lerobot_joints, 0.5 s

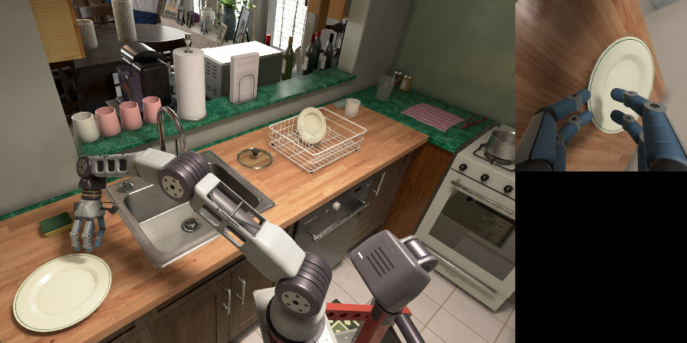R joints 40 55 58 32 83 -120, 890 -328 68, 17 55 -82, 27 78 57, 28, tips 18 -22 147, 18 22 147, -18 22 146, -18 -22 146. Torso joints 403. Base. Camera 572 455 920, -22 -77 -60, -97 23 7
{"j1.pos": 39.5, "j2.pos": 54.7, "j3.pos": 58.4, "j4.pos": 32.2, "j5.pos": 83.1, "j6.pos": -119.5, "grip.pos": 22, "thumb_x.pos": 18.3, "thumb_y.pos": -22.3, "thumb_z.pos": 146.6, "index_x.pos": 18.4, "index_y.pos": 21.9, "index_z.pos": 146.5, "middle_x.pos": -18.4, "middle_y.pos": 21.9, "middle_z.pos": 146.5, "ring_x.pos": -18.4, "ring_y.pos": -21.8, "ring_z.pos": 146.3, "t1.pos": 403.0, "forward.pos": 0.0, "left.pos": 0.0, "turn_left.pos": 0.0}

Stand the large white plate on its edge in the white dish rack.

{"j1.pos": 39.3, "j2.pos": 54.9, "j3.pos": 59.5, "j4.pos": 32.4, "j5.pos": 81.7, "j6.pos": -120.0, "grip.pos": 22, "thumb_x.pos": 18.3, "thumb_y.pos": -22.2, "thumb_z.pos": 145.9, "index_x.pos": 18.4, "index_y.pos": 22.4, "index_z.pos": 146.3, "middle_x.pos": -18.4, "middle_y.pos": 22.3, "middle_z.pos": 146.3, "ring_x.pos": -18.4, "ring_y.pos": -22.1, "ring_z.pos": 146.4, "t1.pos": 403.0, "forward.pos": 0.1, "left.pos": -0.1, "turn_left.pos": 0.0}
